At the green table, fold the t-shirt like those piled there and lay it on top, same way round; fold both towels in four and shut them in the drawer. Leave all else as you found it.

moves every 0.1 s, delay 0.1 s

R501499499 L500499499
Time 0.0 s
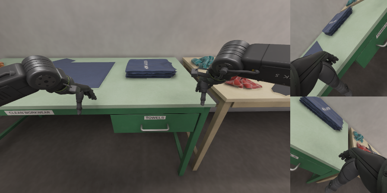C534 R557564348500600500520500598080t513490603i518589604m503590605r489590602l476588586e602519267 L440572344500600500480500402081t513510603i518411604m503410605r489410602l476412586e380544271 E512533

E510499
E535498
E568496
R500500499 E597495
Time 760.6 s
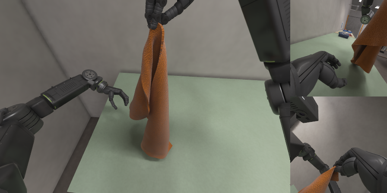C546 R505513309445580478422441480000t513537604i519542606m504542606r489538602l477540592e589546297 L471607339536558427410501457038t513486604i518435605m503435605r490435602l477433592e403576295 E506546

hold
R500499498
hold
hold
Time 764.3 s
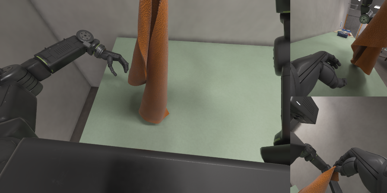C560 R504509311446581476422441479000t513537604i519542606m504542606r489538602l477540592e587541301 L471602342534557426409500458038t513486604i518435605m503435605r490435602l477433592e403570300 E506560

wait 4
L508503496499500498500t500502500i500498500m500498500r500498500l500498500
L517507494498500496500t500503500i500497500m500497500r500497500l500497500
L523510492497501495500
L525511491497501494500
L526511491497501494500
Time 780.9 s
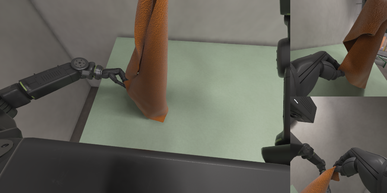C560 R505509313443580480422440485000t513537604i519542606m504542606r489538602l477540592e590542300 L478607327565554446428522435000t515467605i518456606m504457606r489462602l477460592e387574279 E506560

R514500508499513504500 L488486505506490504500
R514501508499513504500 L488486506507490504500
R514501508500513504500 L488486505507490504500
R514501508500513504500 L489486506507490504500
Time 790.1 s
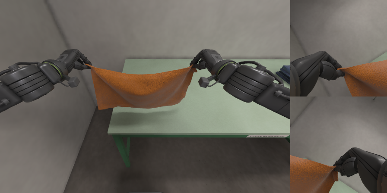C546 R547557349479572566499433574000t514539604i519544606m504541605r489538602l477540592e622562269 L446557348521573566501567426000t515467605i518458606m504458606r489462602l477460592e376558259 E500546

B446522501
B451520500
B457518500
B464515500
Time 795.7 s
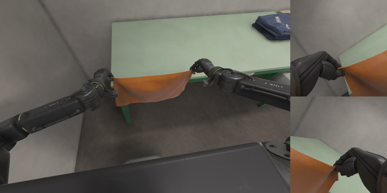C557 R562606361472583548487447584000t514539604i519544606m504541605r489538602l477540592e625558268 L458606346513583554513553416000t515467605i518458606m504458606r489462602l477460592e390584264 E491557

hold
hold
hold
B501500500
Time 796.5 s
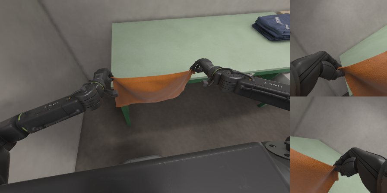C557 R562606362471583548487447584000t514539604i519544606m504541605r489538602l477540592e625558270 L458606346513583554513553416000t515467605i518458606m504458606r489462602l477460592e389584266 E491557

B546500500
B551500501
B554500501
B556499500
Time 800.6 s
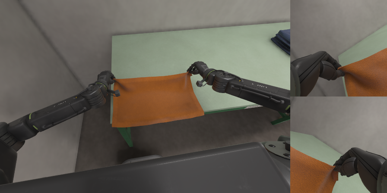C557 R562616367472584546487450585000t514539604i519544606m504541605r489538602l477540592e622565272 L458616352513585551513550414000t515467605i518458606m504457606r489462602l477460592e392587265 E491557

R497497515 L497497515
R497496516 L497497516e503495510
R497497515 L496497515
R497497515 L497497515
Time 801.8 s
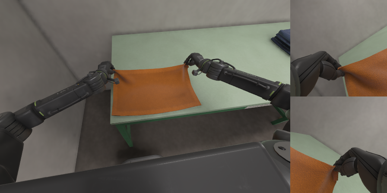C557 R560614382472585546487450585000t514539604i519544606m504541605r489538602l477540592e616569282 L456614366513585551513550414000t515467605i518458606m504457606r489462602l477460592e396585272 E491557

hold
hold
hold
hold
R501497493 L500497493501500500500
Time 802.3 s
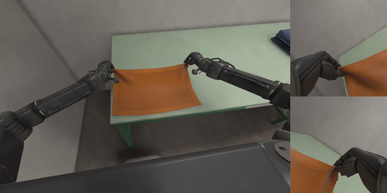C557 R560614382472584546487450585000t514539604i519544606m504541605r489538602l477540592e616569282 L455614367513585551513550414000t515467605i518458606m504457606r489462602l477460592e396585272 E491557

R502495487 L500495487
R503494481501500500500 L500494481
R503493479 L500494479502500500500
R503495477502500500500 L501495478e493499491
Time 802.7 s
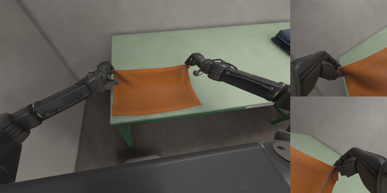C557 R561612379472584546487449585000t514539604i519544606m504541605r489538602l477540592e618568280 L456612363513584552513551415000t515467605i518458606m504458606r489462602l477460592e395585271 E491557

R502495477 L501496478e493499491
R503497476502500500500 L502498477501500500500e493500490
R502498475 L502499477502500500500e494502490
R503499474502500500500 L503500476
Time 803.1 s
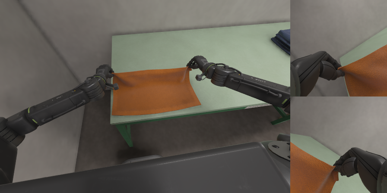C557 R562611372472583548488448584000t514539604i519544606m504541605r489538602l477540592e621566275 L456611357513583554513552416000t515467605i518458606m504458606r489462602l477460592e393585268 E491557

R503501473502500500500 L503500475503500500500
R504502472503500501500 L503502474503500500500
R504504471503500501500 L503504473503500501500
R504506470503500501500 L503506472503500501500
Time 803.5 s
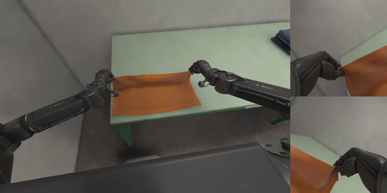C557 R563612364472582550488445583000t514539604i519544606m504541605r489538602l477540592e623563270 L457612349513582556513555417000t515467605i518458606m504458606r489462602l477460592e391586264 E491557

R503507470503499501500 L504507472503500501500
R503507471503499500500 L503508473503500500500
R503508472503500500500 L503509474503500500500
R503510472503500500500 L503510475503500501500e498506487
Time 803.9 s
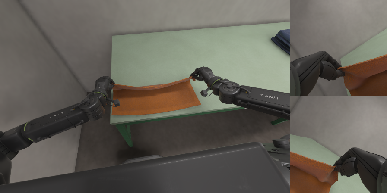C557 R564614355471580553488443581000t514539604i519544606m504541605r489538602l477540592e626559265 L458614341512580559512558419000t515467605i518458606m504458606r489462602l477460592e390589259 E491557

R502511473503500500500 L503511475503499501500e499506488
R502513474504500500500 L503513476503499501500
R502514475504501499500 L503515477503499501500
R502516476 L503517478503499502500
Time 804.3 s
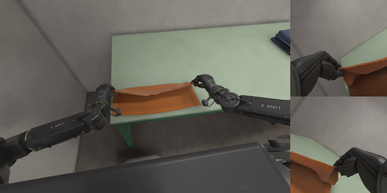C557 R565618347472578556488440579000t514539604i519544606m504541605r489538602l477540592e626556263 L460618334511578561512560421000t515467605i518458606m504458606r489462602l477460592e390591255 E491557

R503517477503501499500 L503518478503499502500
R503518477503501499500 L503518479503499502500
R502518478504501499500 L503518480503499502500
R502518479 L503518481503499502500
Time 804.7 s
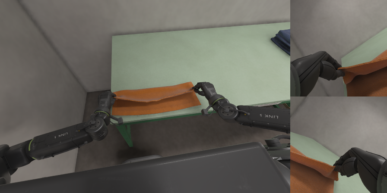C557 R567623341473576559488437577000t514539604i519544606m504541605r489538602l477540592e627557262 L461623328509576564512563423000t515467605i518458606m504458606r489462602l477460592e390595251 E491557

R502517481503501499500 L502517481
R502516482502501499500 L502516483502499501500e506513483
R502516482502502499500 L502516483502499501500e507514482
R501515483502502499500 L502516484502498502500e509515481
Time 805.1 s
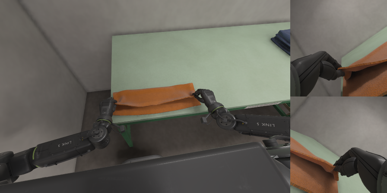C557 R567629335475575561489435575000t514539604i519544606m504541605r489538602l477540592e626559261 L461629322507575566511565425000t515467605i518458606m504458606r489462602l477460592e392598247 E491557

R501514484502502499500 L502515485502498502500e509515481
R501510489502501499500 L501511489e507511485
R500506493
hold
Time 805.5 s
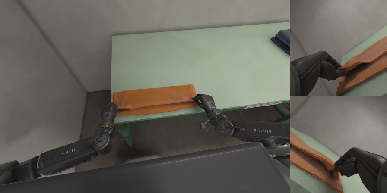C557 R568633331476574563489433574000t514539604i519544606m504541605r489538602l477540592e626562261 L462633318504574567511566426000t515467605i518458606m504458606r489462602l477460592e394602241 E491557

hold
hold
L500499499501500500500
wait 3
R500499499t504533478i496478489 Lt504460475i497522488m501512493
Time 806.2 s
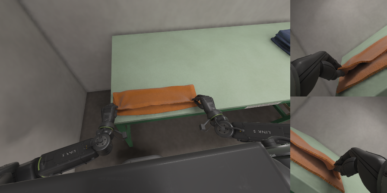C557 R568633330477574563489433574000t514539604i519544606m504541605r489538602l477540592e626563261 L462633318504573568511567427000t515467605i518458605m504458606r489462602l477460592e395603240 E491557

R500499498t502522487i497485493m500497497r499506501l499505501 L499499499t502471485i498513494m500505496r499493501l498495501
Rt500498498i499503499m499511500r499514501l498515502 Lt499497497i500494500m500490499r499483501l498486501
R500499497t499479501i499518500m499522502r500523501l500524500 L498499499t498517500i499482501m500482501r499479501l500477500
R501498497t499474501i500519499m500521501r501517500 L498499498t497520499i499483499m501485499r500481500l502480499
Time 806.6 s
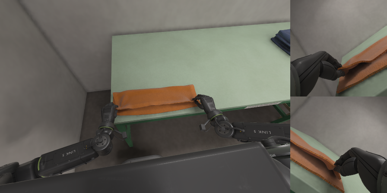C557 R568633330477574563489433574000t514539602i520548607m503544604r488547603l475549593e626563261 L462633318504573568511567427002t515467605i519454606m503452605r488452603l475451593e395603240 E491557

R501498496t498473501i498516497m501520500r501509499l502511499 L498499498t498519500i498483499m501485500r501490499l502488499
R502498497t499489500i499507499m501507499r501506499l501505499 L498498497t499508499i499492499m501493499r501494499l501495499
R502499497t500498500i499502500m500502500 L498498497t500501500
R503499497 L498498496
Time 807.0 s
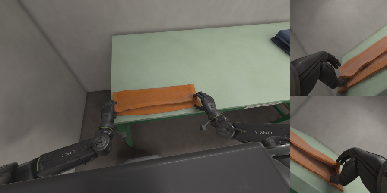C557 R569633329476574563489433574040t512513604i518566605m504566605r489562603l477565592e626562261 L461633318504573568511567427037t512486604i517436605m504436605r489437602l477435592e394603239 E491557

R504499496i499498500m500498500 L497499495
R504498496t500501500i499498500 L497499494
R505498495m500499500 L496498493
R507497494499500500500 L495498492499501500500
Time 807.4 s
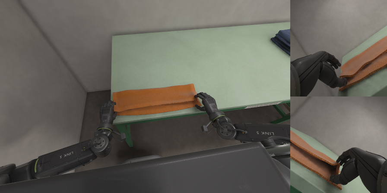C557 R570633329477574563489433574036t513515604i517564605m503564605r490564602l477566592e626561260 L461633316504573568511567427037t513485605i517436605m504436605r489436602l477434592e394602239 E491557

R509497493498500500500 L494498491498502500500
R512497492 L492498489497503500500
R514497490497500499500i501500500 L490498487497504500500
R516497489497500499500 L489498486497504499500
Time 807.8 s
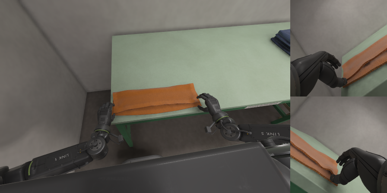C557 R573632327476575562489434575036t513515604i517563605m503563605r490564602l477566592e627557260 L459632314505575566510566425036t513485605i517436605m504436605r489436602l477434592e391600237 E491557

R517496488497500499500 L487497486497504499500
R516496489497500500500 L486497487497504499500
R515495489497500500500 L485496490497505500500
R514494490496500499500 L485495494496509500500
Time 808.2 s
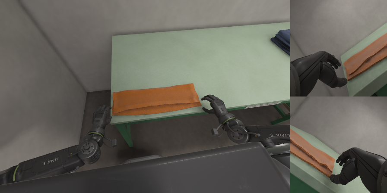C557 R578631323477577560489437577036t513515604i518563605m503563605r490564602l477566592e628552260 L455632310509577563507563423036t513485605i517436605m504436605r489436602l477434592e386594234 E491557

R512492491496500499500 L484494498495513500500
R511490492496500499500 L483491500494516501500
R509487493496500499500 L482489502494517501500
R508485493496500500500 L481486505494518501500
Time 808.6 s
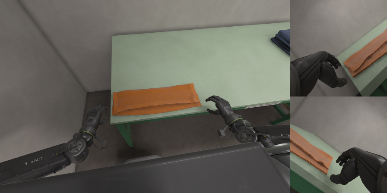C557 R582629321478580556488441580036t513515604i518563605m503563605r490564602l477566592e628545260 L451630309517580557495559419036t513485605i517436605m504436605r489436602l477434592e380585232 E491557

R507484493496500499500 L481486506494517500500
R505488495 L486489504495512500500
L491493502497507500500
hold
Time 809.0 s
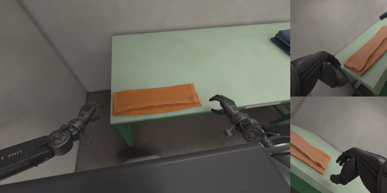C557 R585625319478582553488444582036t513515604i518563605m503563605r490564602l477566592e627537260 L446626310525584549482554418036t513485605i517436605m504436605r489436602l477434592e375572230 E491557

hold
R500499499
hold
L500499500499500500500t500503500i501498500m500498500r500497500l500497500
L499494506495503500500t500508500i501492500m500492500r500492500l500491500
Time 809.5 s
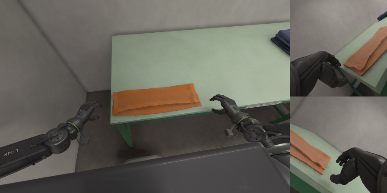C557 R585625319478582553487444582036t513515604i518563605m503563605r490564602l477566592e627536260 L445626311526584548480553417037t513485605i517436605m504436605r489436602l477434592e374570230 E491557

L498489512490506500500t500511500i500490500m500490500r500490500
L497485517487509500500i500492500l501495500
L497484518485510499500
L498483518484510499500l500499500
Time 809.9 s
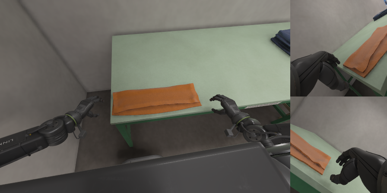C557 R585625319478582553487444582036t513515604i518563605m503563605r490564602l477566592e627536260 L445623314528589537475544414056t513495605i518426605m504426605r489426602l477425592e374568232 E491557

L499484517484510498500r500499500l500498499
L500485516484510499500
L499487515484511499500
L500490514484511499500e503476532
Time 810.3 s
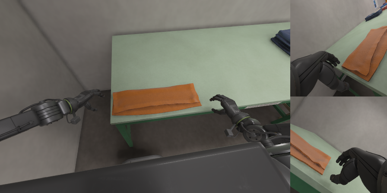C557 R585625319478582553487444582036t513515604i518563605m503563605r490564602l477566592e627536260 L444619319532593518466529411058t513496605i518426605m504426605r489425602l478426592e373562239 E491557

L500492512484511499500e505479532
L501494510489513501500
L502496508494515503500
L504498506498517504500
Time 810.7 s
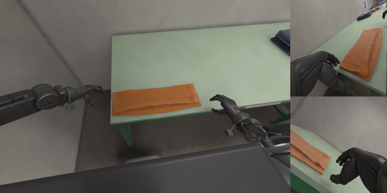C557 R585625319478582553487444582036t513515604i518563605m503563605r490564602l477566592e627536259 L444618322533595499454515412058t513496605i518426605m504426605r489425602l478426592e374556248 E491557

L505500506500518505500
L506501505500518505500
L507502505501518505500
L508502505501518505500
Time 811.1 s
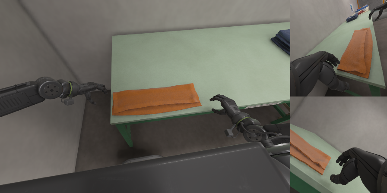C557 R585625319478582553487444582036t513515604i518563605m503563605r490564602l477566592e627536259 L446618324527596492438511423058t513496605i518426605m504426605r489425602l478426592e376555254 E491557

L508503504501519505500
L509504504501519505500
L509505503501518505500
L508505503501518505500
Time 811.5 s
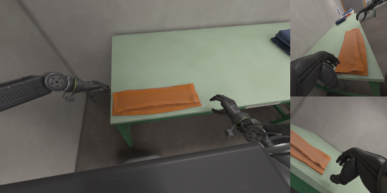C557 R585625319478582553487444582036t513515604i518563605m503563605r490564602l477566592e627536259 L448619326519597488423508437058t513496605i518426605m504426605r489425602l478426592e378556260 E491557

L508505503501518506500
L508507502503517506500
L508508501505516505500e509503515
L508511501506515504500e509503514
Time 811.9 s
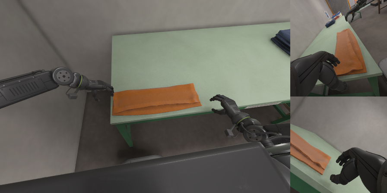C557 R585625319478582553487444582036t513515604i518563605m503563605r490564602l477566592e627536259 L450621327511599487412504453058t513496605i518426605m504426605r489425602l478426592e381558266 E491557

L508514500507514504500
L507516500507514504500
L507517500507514504500
L505517499507514504500
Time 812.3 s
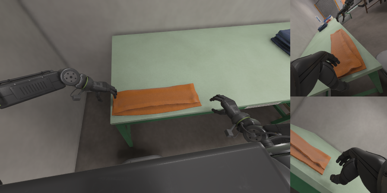C557 R585625319478582553487444582036t513515604i518563605m503563605r490564602l477566592e627536259 L453626327505600493405502467058t513496605i518426605m504426605r489425602l478426592e384559270 E491557

L504516499507513504500
L502514499505510503500
L501513499
L500512499
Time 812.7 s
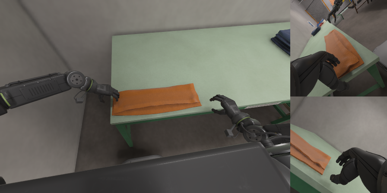C557 R585625319478582553487444582036t513515604i518563605m503563605r490564602l477566592e627536259 L454631328501600499402500480058t513496605i518426605m504426605r489425602l478426592e386562272 E491557

L499512499
L499511499
L500510499
L500508499
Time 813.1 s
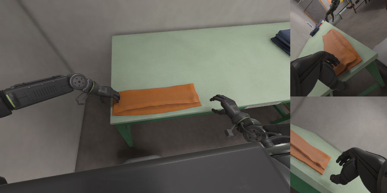C557 R585625319478582553487444582036t513515604i518563605m503563605r490564602l477566592e627536259 L454635328500600499402500482058t513496605i518426605m504426605r489425602l478426592e387564273 E491557

L499507499
L498506498501500497500
L496505498501500494500
L493504498502500492500
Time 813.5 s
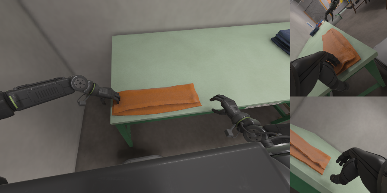C557 R585625319478582553487444582036t513515604i518563605m503563605r490564602l477566592e627536259 L454637328502600500402502482058t513496605i518425605m504426605r489425602l478426592e387565273 E491557

L491503498502500491500m499500501
L488503498502500491500
L487503497502500491500
L486503497502500491500
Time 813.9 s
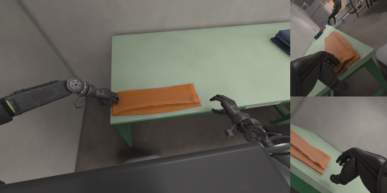C557 R585625319478582553487444582036t513515604i518563605m503563605r490564602l477566592e627536259 L451638327511599502402511482059t513496605i518425605m503425605r489425602l478426592e386569269 E491557

L487504497502500490500
L487504498502499488500i500501500
L487505498502499486500i500502500
L487505498503499485500e499515487
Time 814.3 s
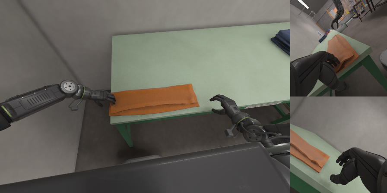C557 R585625319478582553487444582036t513515604i518563605m503563605r490564602l477566592e627536259 L448639327522597504404523482059t513496605i518425605m503424606r489425602l478426592e384572264 E491557

L488506497503500484500m500502500e500516488
L489506498504500483500
L491506498504500483500m501502500
L493506499503500484500i500501501
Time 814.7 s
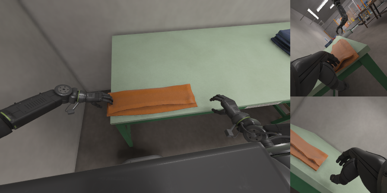C557 R585625319478582553487444582036t513515604i518563605m503563605r490564602l477566592e627536259 L445640326539592507410539483059t513496605i518425605m503424606r489425602l478426592e384577260 E491557

L496505499502500486500m501502500e509523493
L498505499502500487500
L499505498502500488500m500503499
L498505498502500488500
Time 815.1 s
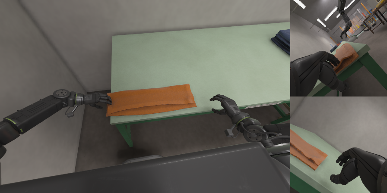C557 R585625319478582553487444582036t513515604i518563605m503563605r490564602l477566592e627536259 L444642326552585509417553485059t513496605i518425606m504425606r489425602l478426592e386583258 E491557

L499504499502500488500e511519497
L498504499502500488500e512520497
L499504499502500489500i499502499e513519497
L499503499502499492500m499502500
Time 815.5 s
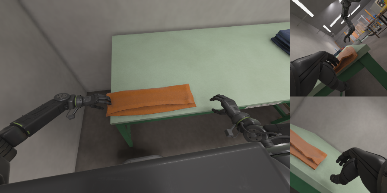C557 R585625319478582553487444582036t513515604i518563605m503563605r490564602l477566592e627536259 L444643326563577511424564486058t513496605i518425606m504426605r489425602l478426592e389589257 E491557

hold
Li500501500
L500500499500500499500m500501501
L500500499
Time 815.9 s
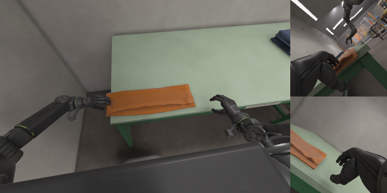C557 R585625319478582553487444582036t513515604i518563605m503563605r490564602l477566592e627536259 L444643326567573513428568486058t513496605i517426605m503426605r489425602l478425592e391593256 E491557

Li501501500
Lt500497500i501504500m500503500r500502500l499502500
L501499499500500499500t500495500i500506500m500505500r500505500l499504500
L503499500501500497500i500506500l499503500
L503499500501500496500t500496500i500506500m500505500r500505500l499500499e506508499
